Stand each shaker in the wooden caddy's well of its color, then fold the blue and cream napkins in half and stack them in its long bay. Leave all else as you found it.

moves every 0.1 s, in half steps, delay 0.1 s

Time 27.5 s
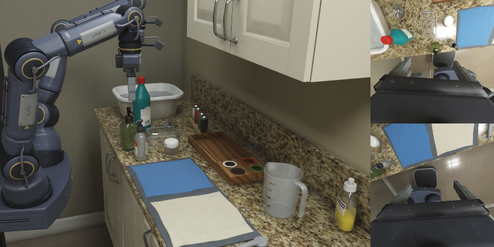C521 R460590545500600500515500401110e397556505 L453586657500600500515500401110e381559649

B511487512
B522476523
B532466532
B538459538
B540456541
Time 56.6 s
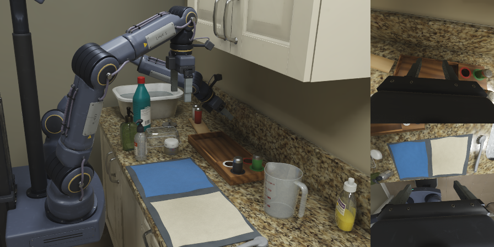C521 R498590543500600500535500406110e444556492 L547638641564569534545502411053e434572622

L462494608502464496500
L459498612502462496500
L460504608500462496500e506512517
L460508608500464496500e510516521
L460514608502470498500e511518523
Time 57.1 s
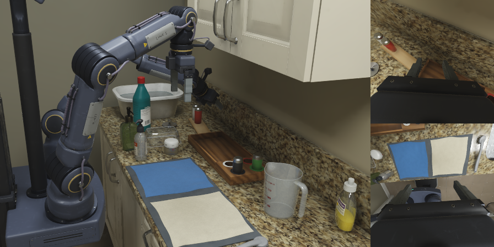C521 R498590543500600500535500406110e444556492 L537638670551566555573501431053e434573624

L462520602502474498500e513522526
L460526600502476498500
L460530600502476498500
L461534598500474498500
L461534596500472498500
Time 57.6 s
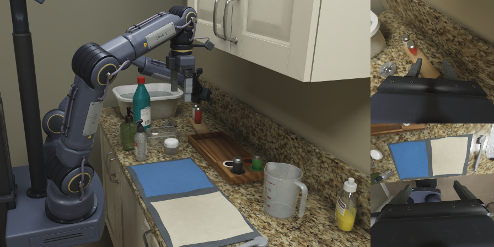C521 R498590543500600500535500406110e444556492 L526644698537565567587500451053e437578631

L462532586502476498500
L468530571502482498500
L478526550500490500500
L486522533500496500500
L492512515
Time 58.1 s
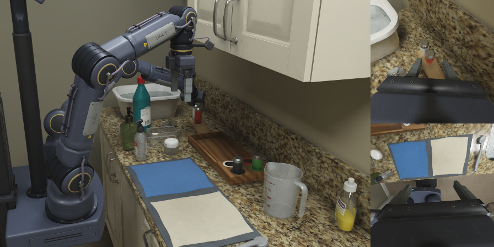C521 R498590543500600500535500406110e444556492 L519652718525564572595499468053e441587638

hold
hold
L498496498
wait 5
L498498496
hold
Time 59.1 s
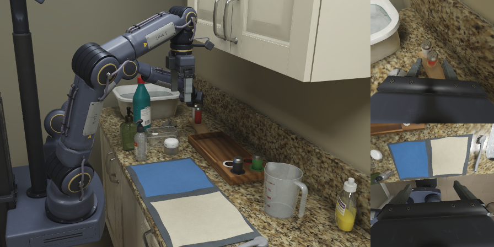C521 R498590543500600500535500406110e444556492 L517654721524564573595499469053e441589639

hold
L498498500
hold
L500502502
L503516512
L507532525
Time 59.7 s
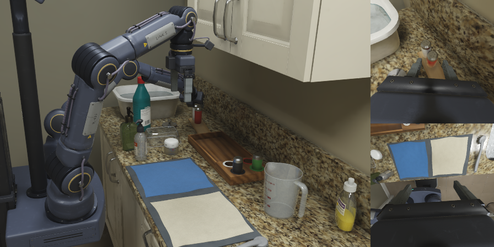C521 R498590543500600500535500406110e444556492 L518655721524564573595500469053e441589639

L512542538
L513546544
L512538538
L507524527
L503510512
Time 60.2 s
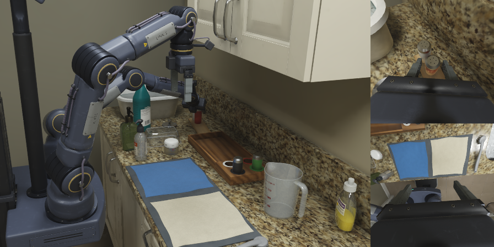C521 R498590543500600500535500406110e444556492 L521666731524565573595500469053e445602645

hold
hold
L498496498500500500460
L498498500500500500460
L498498500500500500460
L498498498500500500460
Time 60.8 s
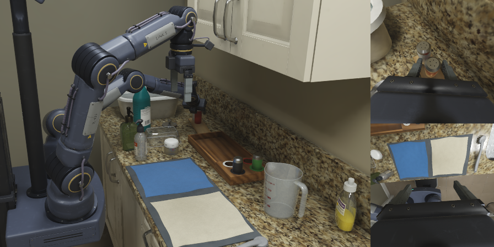C521 R498590543500600500535500406110e444556492 L521666732524564573595500469044e446604646

L498498498500500500490
L498498498502500500490
L498498498502500500490
hold
hold
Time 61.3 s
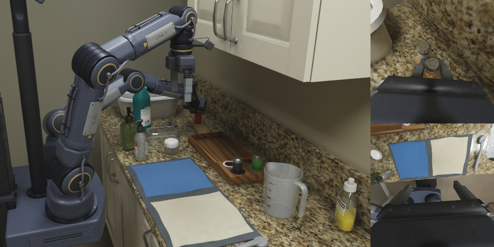C521 R498590543500600500535500406110e444556492 L521666732524564573595500469037e446604646

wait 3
L501468492
L504440480500502500500
L516428451500508500500
L523440424500512500500
L533452405500518500500
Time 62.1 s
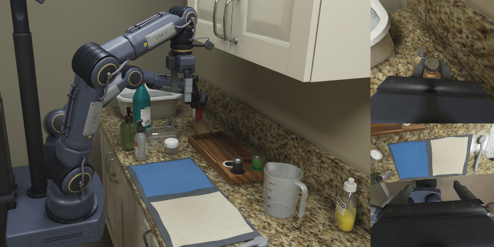C521 R498590543500600500535500406110e444556492 L522659729525564573595500468037e444598644

L534464399500520500500e488452464
L534474399500520500500
L536474395500520500500
L536476393500520500500
L536478393498522500500
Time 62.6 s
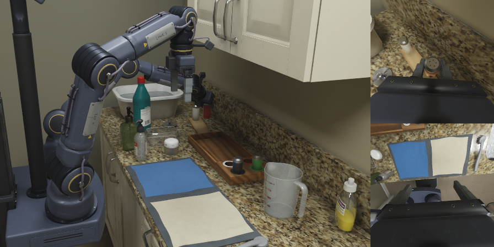C521 R498590543500600500535500406110e444556492 L532649702538564567587500451037e442586633

L536476395498524500500
L536476395500526500500
L538478396500528500500
L538478392500530500500
L536484395500528500500
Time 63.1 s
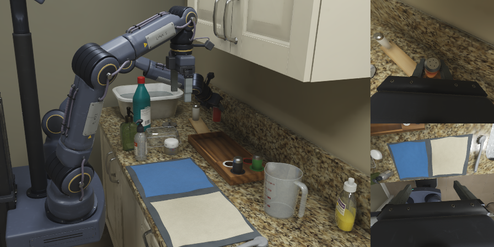C521 R498590543500600500535500406110e444556492 L543643675551564557574500433037e440579624

L536492395500526500500
L536498395500524500500
L536502391498522500500
L534506397500520500500e519510476
L534508395500518498500e521514472
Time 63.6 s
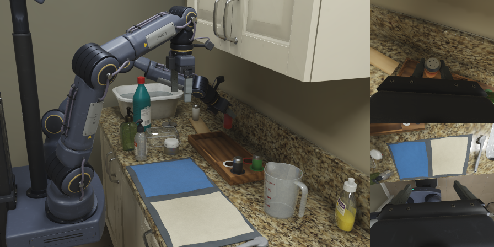C521 R498590543500600500535500406110e444556492 L553642647563565543557500418037e442578617

L532512395500516498500
L532512393500518500500
L532514395498520500500
L532520397498522500500
L528528411500516498500
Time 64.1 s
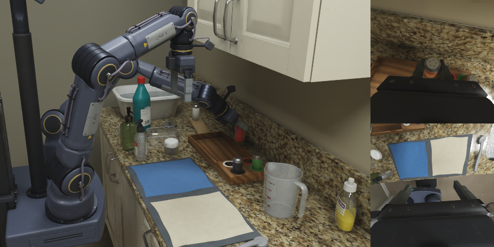C521 R498590543500600500535500406110e444556492 L563645619569565532542500409037e448582609

L522534426500510498500
L513538453
L504532478
L501518494
L498506500
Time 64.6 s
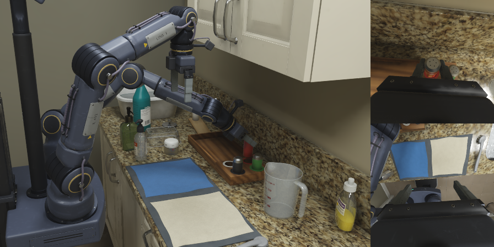C521 R498590543500600500535500406110e444556492 L568654603572564526535500406037e453589601

hold
hold
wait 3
L496496504
hold
hold
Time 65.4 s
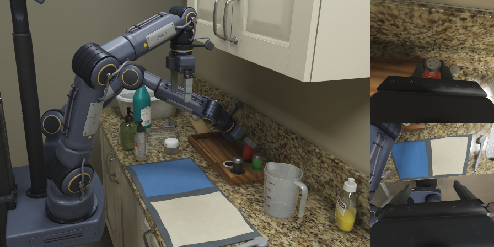C521 R498590543500600500535500406110e444556492 L568655603572564526535499406037e454589601

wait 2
L498502500
L500506500
L502506502
L502506502
L502506500
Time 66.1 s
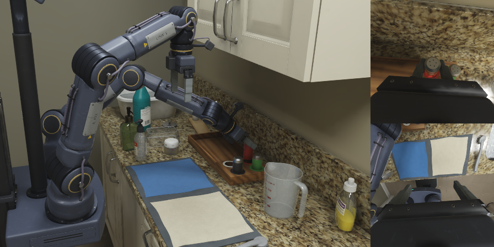C521 R498590543500600500535500406110e444556492 L569656603572564526535500406037e454590600

L500508500
L498508500
L498508500
L498506500
L498508502
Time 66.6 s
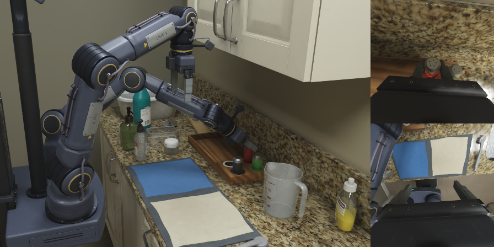C521 R498590543500600500535500406110e444556492 L569659603572564526535500406037e455592600

L496508502
L496508500
L498510502
L498508502
L498508502
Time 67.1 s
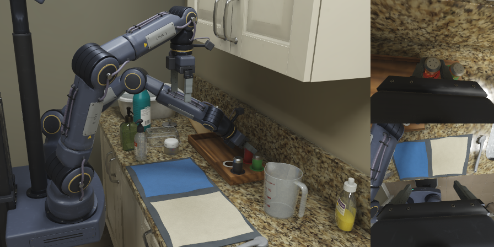C521 R498590543500600500535500406110e444556492 L569661603572564526535499406037e456592599

L498508502
L498508502
L496508502
L498508502
L498508502
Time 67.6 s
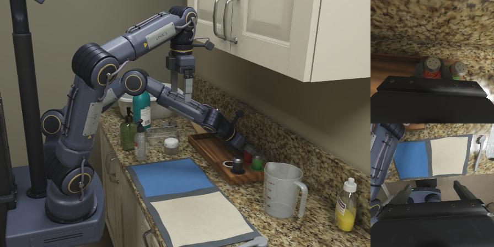C521 R498590543500600500535500406110e444556492 L569664603572564526535499406037e456594599

L498508502
L496508502
hold
L498502502
hold
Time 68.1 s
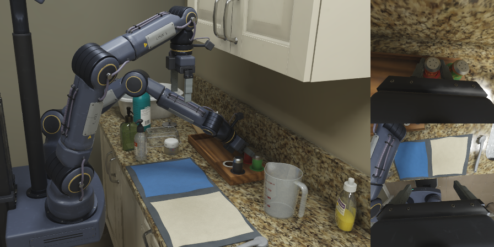C521 R498590543500600500535500406110e444556492 L569666603572564526535499406037e457594598

hold
L498498502
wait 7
L498498502500500500510
hold
hold
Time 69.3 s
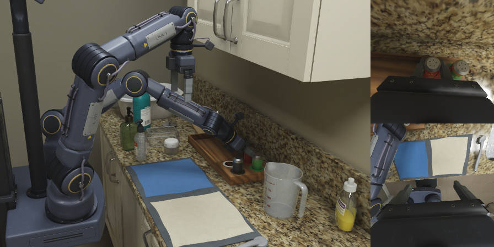C521 R498590543500600500535500406110e444556492 L570666603572564526535499406037e457595598

hold
L496498500
hold
hold
hold
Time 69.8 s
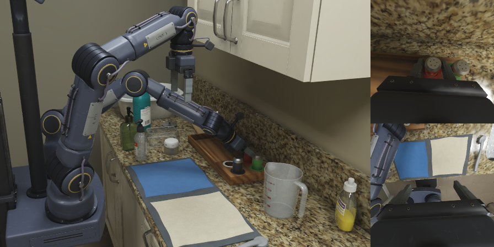C521 R498590543500600500535500406110e444556492 L569666603572564526535499406047e457594598

L490468497
L480438500
L465420520500498500500
L456426547500494500500
L453442575500488500500
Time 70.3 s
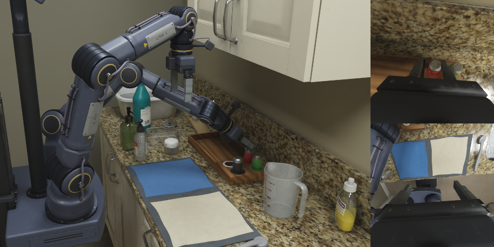C521 R498590543500600500535500406110e444556492 L565654606572564527536499407047e452587600

L453460595500484500507
L452472605500482500500
L454476607500484500500
L454480607502484500500
L453484609500484500500
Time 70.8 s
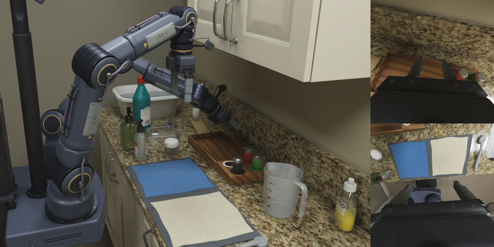C521 R498590543500600500535500406110e444556492 L553645631568564537548499412054e442576609

L453488609500484500500e475488545
L455490612500486500500
L457494610500486500500
L457496610500486500500
L457500610500486500500
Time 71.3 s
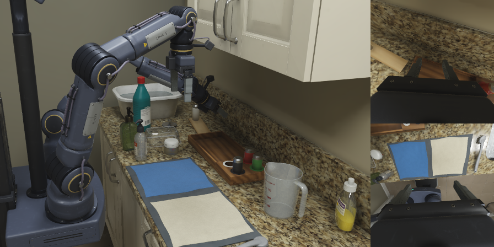C521 R498590543500600500535500406110e444556492 L543643657563564544558499419054e435572620

L457502610500488502500
L460504608500488502500
L459506610500486500500
L460510606500486500500
L458510606502488500500
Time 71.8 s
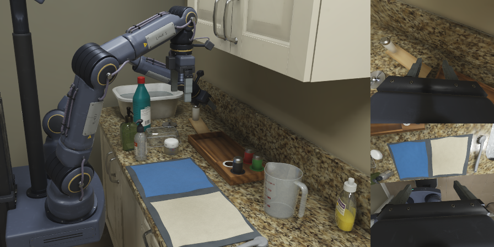C521 R498590543500600500535500406110e444556492 L531644688556565552569500427054e431574631

L458512608502488500500
L460514606500488500500
L458518606500486500500
L456520606500486498500e494538552
L461518596500486498500e495538548
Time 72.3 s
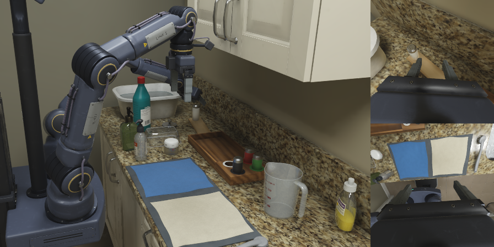C521 R498590543500600500535500406110e444556492 L520649717549565559577500436054e429581644

L464520586502488500500e499540542
L475518562502492500500
L481518540
L490508519
hold
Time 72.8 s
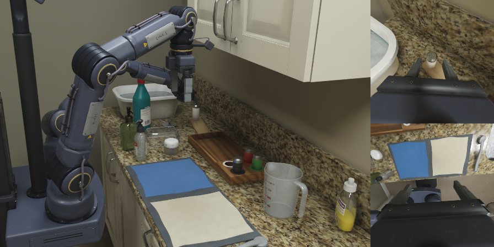C521 R498590543500600500535500406110e444556492 L513654735545564562581500441054e428589653

hold
hold
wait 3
L500498496
hold
L498498496
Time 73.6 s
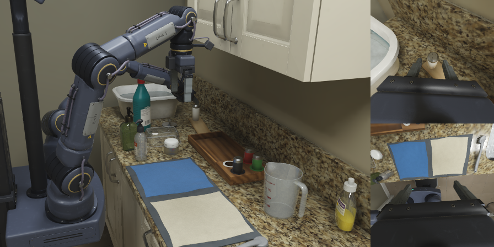C521 R498590543500600500535500406110e444556492 L513654735545564562581500441054e428590654

hold
L498496498
hold
L502508502
L509526511
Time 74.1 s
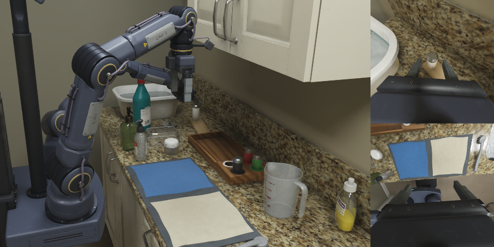C521 R498590543500600500535500406110e444556492 L513654735545564562581500441054e428589654

L516540522
L523546529498500498500
L521540529
L517530526
L510516515
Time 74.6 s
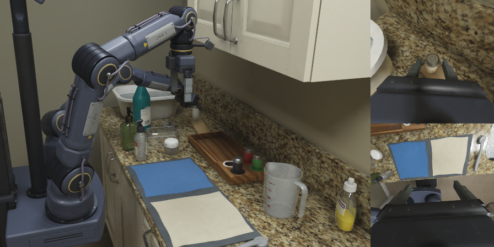C521 R498590543500600500535500406110e444556492 L518664741545565562581499442054e432601658

L504506504
hold
L498496498
L498498498502500500460
L498498498502500500460
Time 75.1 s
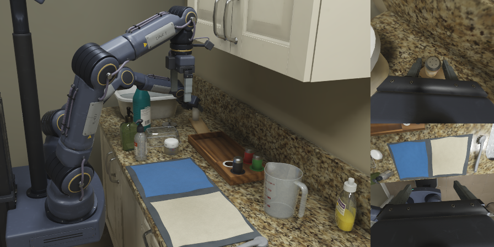C521 R498590543500600500535500406110e444556492 L519666743545564562581499441054e434606660

L498498498500500500460
hold
hold
L498498498500500500460
hold
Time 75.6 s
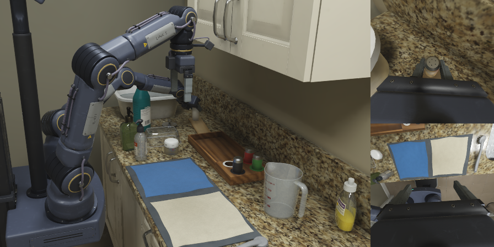C521 R498590543500600500535500406110e444556492 L519666743545564562581500441036e434606659

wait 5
L501468490
L502440478
L510428449500504500500
L515440419500508500500
L519454402502510500500
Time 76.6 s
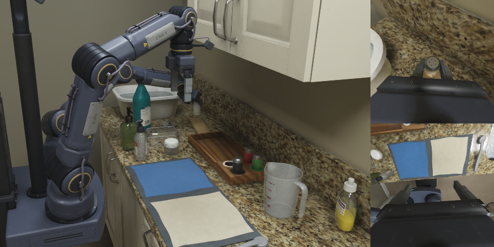C521 R498590543500600500535500406110e444556492 L521656736546564561580500440036e433599657

L520466394500512500500
L520476392500512500500
L522478392500512500500
L523480390500512500500e499460454
L520480392500510500500e499466456
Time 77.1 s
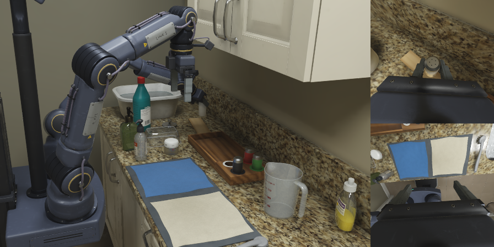C521 R498590543500600500535500406110e444556492 L527649711552564557574500433036e432582643

L521482390500510500500
L520484392500512500500
L523484390500514500500
L522486392500514500500
L523486388500514500500
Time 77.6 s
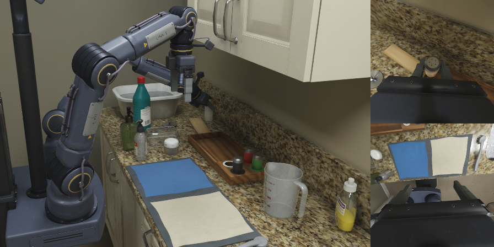C521 R498590543500600500535500406110e444556492 L533644680558564550565500424036e431574630

L521488390500512500500
L521488390500512500500
L521492390500514500500
L521496390500516502500
L520498392500514502500
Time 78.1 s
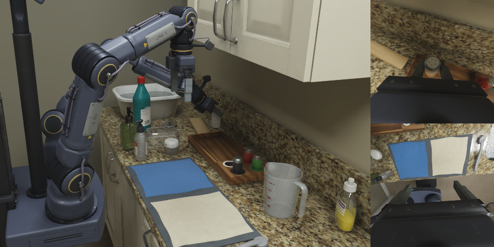C521 R498590543500600500535500406110e444556492 L540642651564564543556500417036e432570618

L521502390500514500500e512502465
L519506387500512498500e514504461
L516512393500512500500e517506458
L517518389498512500500e522510452
L514524395500512500500
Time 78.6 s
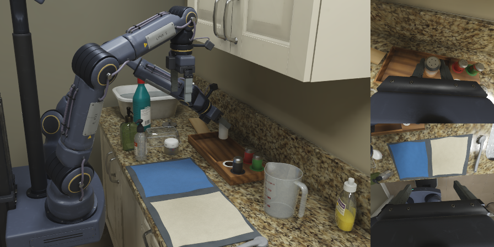C521 R498590543500600500535500406110e444556492 L545644623568564535546500411036e435570607

L514530395500512500500
L513532405500512500500
L509532419500512498500
L505530442
L502528462
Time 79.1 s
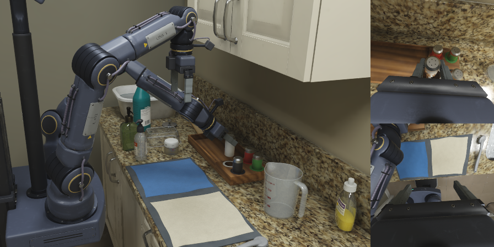C521 R498590543500600500535500406110e444556492 L549653598572564528536500407036e441574595

L500514486
hold
L496498502
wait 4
L498498502
L498498504
hold
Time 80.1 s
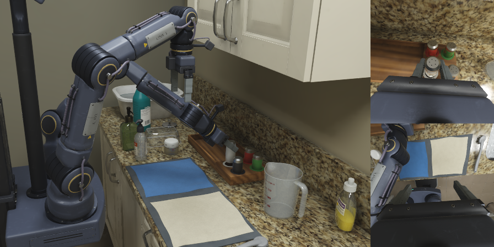C521 R498590543500600500535500406110e444556492 L550656595572564528536500407036e442576590

hold
hold
L496500502
L496504502
L496506502
L496506502
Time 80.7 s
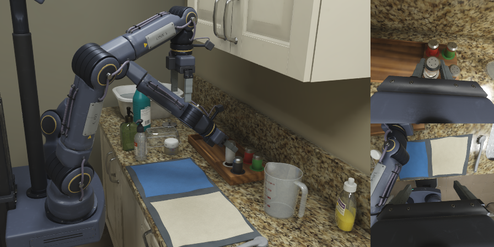C521 R498590543500600500535500406110e444556492 L549656596572564528536500407036e442576590

L496508502
L496508500
L498508500
L498508500
L498508500
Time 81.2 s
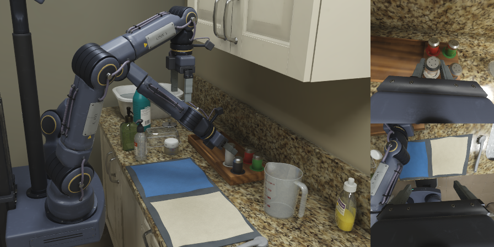C521 R498590543500600500535500406110e444556492 L549659596572564528536500407036e443577589

L498508500
L498508502
L498508502
L496508502
L496508502
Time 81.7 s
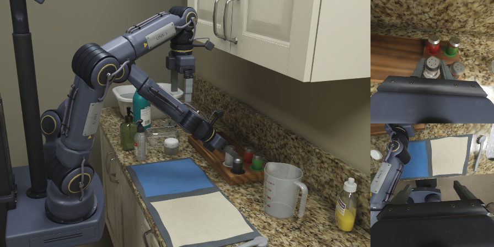C521 R498590543500600500535500406110e444556492 L549662596572564528536500407036e444578588

L496508502
L498508502
L498508502
L498508502
L496510502
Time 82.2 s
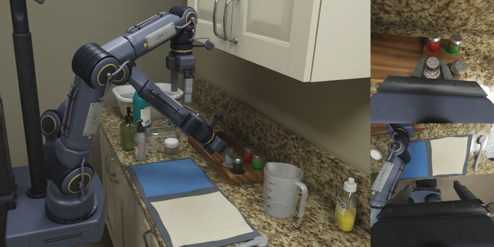C521 R498590543500600500535500406110e444556492 L549664596572564528536500407036e445579586

L496510502
L498506502
hold
L498502502
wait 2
L498498502
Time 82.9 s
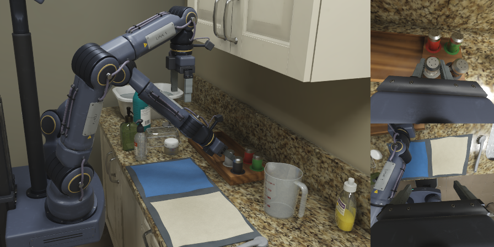C521 R498590543500600500535500406110e444556492 L549666596572564528536500407036e445580585

hold
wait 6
L498498502500500500510
hold
hold
hold
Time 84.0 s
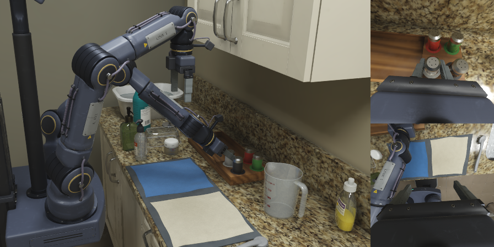C521 R498590543500600500535500406110e444556492 L549666596572564528536500407045e445580585

hold
hold
R498508504500500500460 L490472497
R497516506500500500460 L481444494
R495526506500498500460 L466424494500502502500
R495530507500492500500 L456420497502506504500
